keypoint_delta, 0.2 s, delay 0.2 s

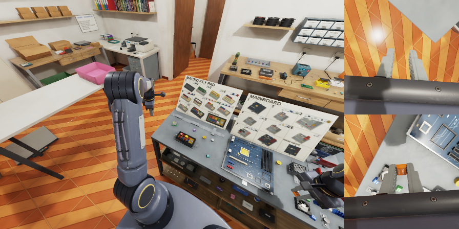R 543 595 101, 0 100 1, -11 -1 99, 17. L -140 558 565, 0 100 0, 6 0 -100, 24. Base. Camera 695, 0 72 70, 100 0 0

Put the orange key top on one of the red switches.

R413468566494500517502500483 L500500500 B500500500
